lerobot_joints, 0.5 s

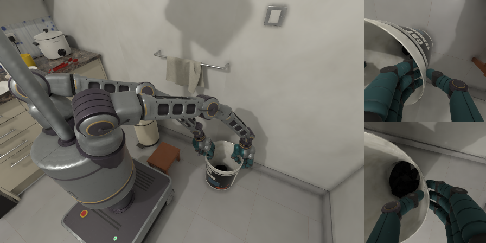R joints 33 94 -36 38 32 33 28, 675 -690 331, 10 -8 -99, 19 -98 10, 7, tips 0 -18 232, 37 12 235, 0 18 234, -37 12 235. L joints -28 116 9 42 -55 25 -5, 617 -407 328, 18 -19 -96, -18 96 -22, 6, tips 0 16 232, 37 -19 234, 0 -18 234, -37 -19 235. Torso joints 10. Camera -192 -674 1507, 62 37 -69, 49 -87 -4
{"right_j1.pos": 33.3, "right_j2.pos": 93.7, "right_j3.pos": -36.2, "right_j4.pos": 38.3, "right_j5.pos": 31.9, "right_j6.pos": 32.8, "right_j7.pos": 27.9, "right_grip.pos": 4, "right_thumb_x.pos": 0.0, "right_thumb_y.pos": -17.8, "right_thumb_z.pos": 231.6, "right_index_x.pos": 36.8, "right_index_y.pos": 12.3, "right_index_z.pos": 234.6, "right_middle_x.pos": 0.0, "right_middle_y.pos": 17.8, "right_middle_z.pos": 234.2, "right_ring_x.pos": -36.8, "right_ring_y.pos": 11.9, "right_ring_z.pos": 234.7, "left_j1.pos": -28.4, "left_j2.pos": 116.0, "left_j3.pos": 9.1, "left_j4.pos": 42.0, "left_j5.pos": -55.4, "left_j6.pos": 25.0, "left_j7.pos": -5.2, "left_grip.pos": 3, "left_thumb_x.pos": 0.0, "left_thumb_y.pos": 16.3, "left_thumb_z.pos": 231.9, "left_index_x.pos": 36.8, "left_index_y.pos": -18.7, "left_index_z.pos": 234.4, "left_middle_x.pos": 0.0, "left_middle_y.pos": -17.7, "left_middle_z.pos": 234.3, "left_ring_x.pos": -36.8, "left_ring_y.pos": -18.9, "left_ring_z.pos": 235.0, "t1.pos": 9.6}

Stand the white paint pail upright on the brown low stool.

{"right_j1.pos": 33.2, "right_j2.pos": 93.6, "right_j3.pos": -36.1, "right_j4.pos": 38.4, "right_j5.pos": 31.9, "right_j6.pos": 32.8, "right_j7.pos": 27.8, "right_grip.pos": 0, "right_thumb_x.pos": 0.0, "right_thumb_y.pos": -1.6, "right_thumb_z.pos": 225.4, "right_index_x.pos": 36.9, "right_index_y.pos": 2.2, "right_index_z.pos": 231.7, "right_middle_x.pos": 0.0, "right_middle_y.pos": 7.8, "right_middle_z.pos": 231.7, "right_ring_x.pos": -36.9, "right_ring_y.pos": 1.4, "right_ring_z.pos": 231.7, "left_j1.pos": -28.4, "left_j2.pos": 115.9, "left_j3.pos": 9.0, "left_j4.pos": 42.2, "left_j5.pos": -55.4, "left_j6.pos": 24.9, "left_j7.pos": -5.1, "left_grip.pos": 0, "left_thumb_x.pos": 0.0, "left_thumb_y.pos": 15.2, "left_thumb_z.pos": 230.8, "left_index_x.pos": 36.9, "left_index_y.pos": -18.2, "left_index_z.pos": 233.9, "left_middle_x.pos": 0.0, "left_middle_y.pos": -9.7, "left_middle_z.pos": 234.3, "left_ring_x.pos": -36.9, "left_ring_y.pos": -16.6, "left_ring_z.pos": 233.9, "t1.pos": 9.6}
